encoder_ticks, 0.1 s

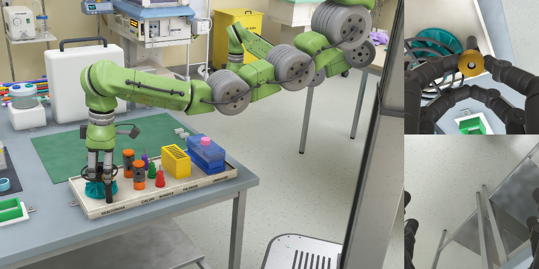R joints 0 -26 72 71 109 161 20, 442 -194 68, 0 0 -100, 1 100 0, 126, tips 18 -74 147, 18 74 147, -18 74 147, -18 -74 147. L joints 36 51 8 47 135 127 36, 586 555 96, 7 4 -100, -45 89 0, 19, tips 18 17 146, 18 -18 146, -18 -6 142, -18 4 142. Torso joints 652. Base. Camera 67 1344 650, 28 -86 -43, -95 -32 3
2044,1756,2863,2857,3287,3875,2273,126,18,-74,147,18,74,147,-18,74,147,-18,-74,147,2453,2632,2140,2586,3589,3497,2455,19,18,17,146,18,-18,146,-18,-6,142,-18,4,142,652,0,0,2048

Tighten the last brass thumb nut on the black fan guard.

2044,1757,2863,2857,3287,3875,2272,126,18,-74,147,18,74,147,-18,74,147,-18,-74,147,2456,2617,2173,2564,3613,3504,2142,4,18,-6,136,18,13,131,-18,11,133,-18,-13,133,652,0,0,2048
